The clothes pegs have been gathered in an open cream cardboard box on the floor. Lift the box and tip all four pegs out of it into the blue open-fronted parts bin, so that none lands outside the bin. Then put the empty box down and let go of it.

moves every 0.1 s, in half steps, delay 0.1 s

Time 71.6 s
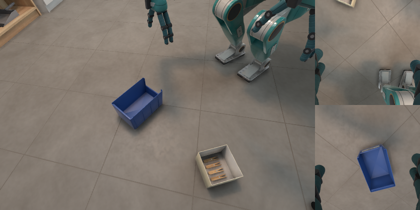C556 R500593401499600500553501415126t500425646i512574647m488574647e495544475 L581567340499600500447500584126t500575645i512426647m488426647e646516302

hold
R500504500e504516498 L500504500e498512501
R500514500e512540497 L500514500e497532499
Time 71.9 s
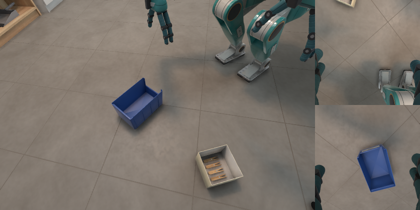C556 R500593401499600500553501415126t500425646i512574647m488574647e495544475 L581567340499600500447500585126t500575645i512426647m488426647e646516302

R500524500e515554495 L500522500e497542499
R500522500e513548496 L500520500e497536499
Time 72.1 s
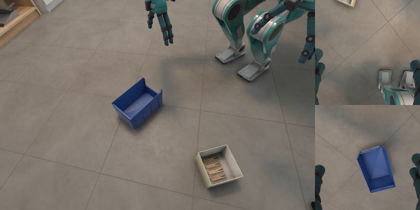C556 R500595401499600500553501415126t500425646i512574647m488574647e496548475 L581569340499600500447500585126t500575645i512426647m488426647e646520302

Re512530497 L500510500e497520499
R500502500 Le500508500
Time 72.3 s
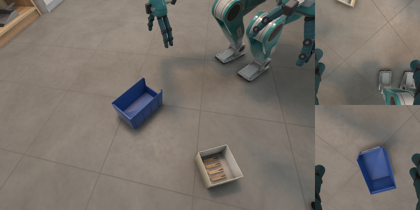C556 R500597401500600500553501415126t500425646i512574647m488574647e497553474 L581571340500600500447500585126t500575645i512426647m488426647e645524302

hold
L500502500
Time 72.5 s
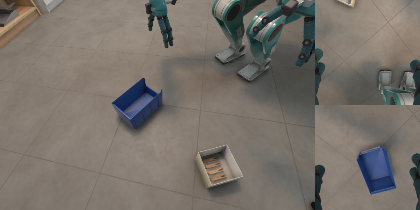C556 R500597401499600500553501415126t500425646i512574647m488574647e498555474 L582571340499600500447500585126t500575645i512426647m488426647e645525302

hold
hold
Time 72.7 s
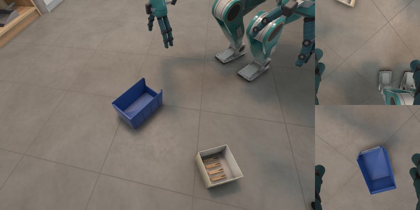C556 R500597401499600500553501415126t500425646i512574647m488574647e498555474 L581571340499600500447500585126t500575645i512426647m488426647e645525302

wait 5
R495498513e492488515 L500504491496496502500t500494500i500506500m500506500
R489496528e484472530 L497510479493488504500t500488500i500512500m500512500
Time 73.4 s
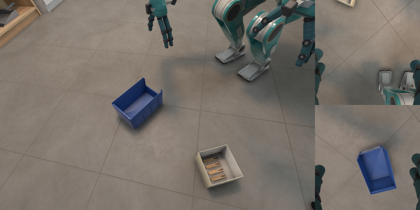C556 R500597401499600500553501416126t500425646i512574647m488574647e498555474 L581571340499600499446500584126t500575645i512426647m488426647e645525302

R481492543e477458549 L492522461485478505500t500488500i500512500m500512500
R475488559e482458562 L489538445479470508500t500490500i500511500m500511500
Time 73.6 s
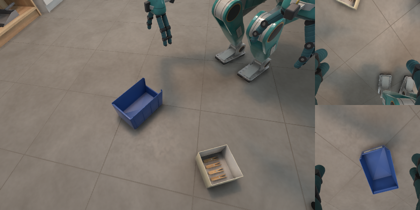C556 R498596405499600500553501416126t500425646i512574647m488574647e496552478 L581573336498600495441502581114t500566646i512435647m488435647e646524302

R472488569e490468571 L489554436476466510500t500493500i500511500m500511500
R470486575 L487564433474464510500t500495500i500511500m500511500
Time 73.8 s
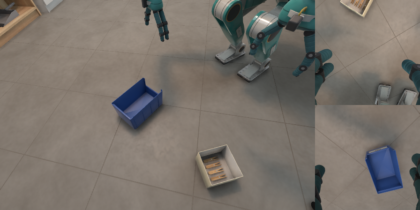C556 R495595412499600500553501415126t500425646i512574647m488574647e494547484 L580578329496599487432507573103t500561646i512441647m488441647e648524302

R469488573 L485572434474466510500t500495500i500511500m500511500
R470488566 L488578435474466510500t500494500i500511500m500511500
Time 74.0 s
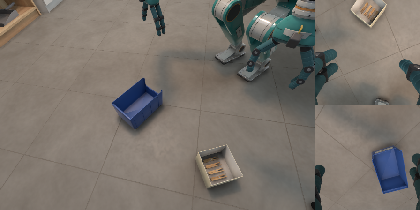C556 R492594420499600500553501415126t500425646i512574647m488574647e494544493 L578585322495597477422511562092t500558646i512448647m488448647e648527303

R479492548 L489580441474466510500t500492500i500511500m500511500
R486494531 L489584445476468510500t500492500i500511500m500511500
